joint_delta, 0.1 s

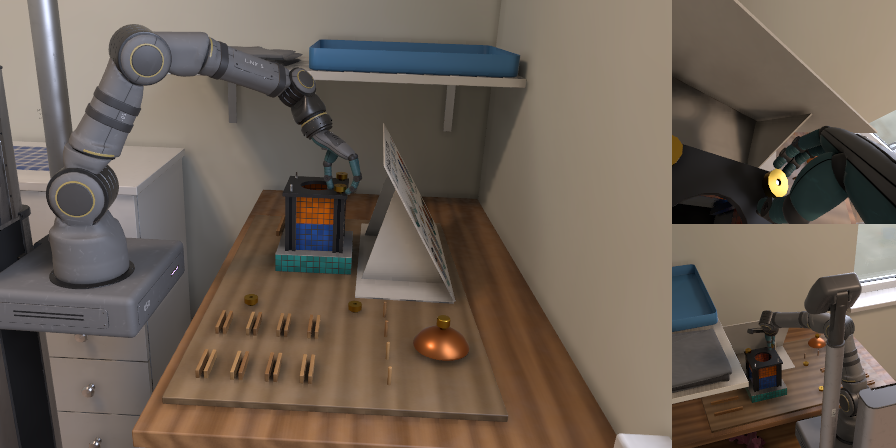R joints -10 19 26 92 -47 61 81, 508 184 996, -1 0 -100, 89 -45 -1, 33, tips 12 16 105, 20 61 105, 5 62 105. Torso joints 494. Base. Camera 579 -1007 1344, -6 94 -34, 100 8 3

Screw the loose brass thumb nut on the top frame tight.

R632431553592640276127500t500501500m500500500 B500500500
